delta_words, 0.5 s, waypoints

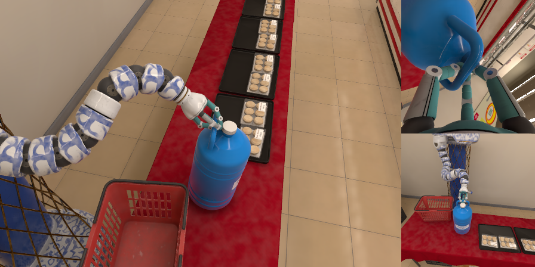R 77 765 740, 75 65 -14, 64 -76 -11, 1, tips 0 -15 145, 4 -2 145, -5 -1 145. Camera 1194, 1 74 68, 100 -2 0

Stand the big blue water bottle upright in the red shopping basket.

R left 5 up 201 near 1 ccw 9 open 20t500520489i472489477m526489479
